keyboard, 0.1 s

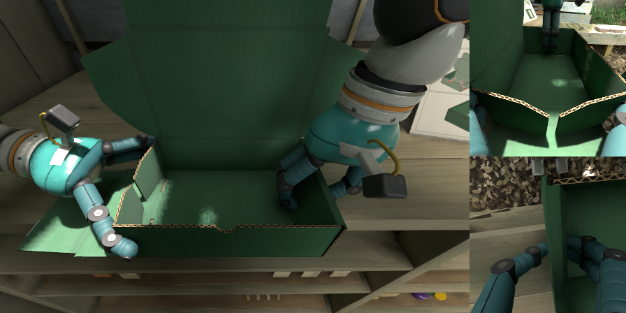R 115 234 168, -8 100 1, -100 -8 5, 20, tips 0 -6 145, 12 31 144, -12 32 145. L -106 217 179, 94 34 -4, -4 0 -100, 126, tips 0 93 134, 12 -87 138, -12 -83 141. Base. Head 0 42. Camera 1041, 0 67 74, 100 0 0

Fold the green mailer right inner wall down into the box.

R> r2 j3 x15
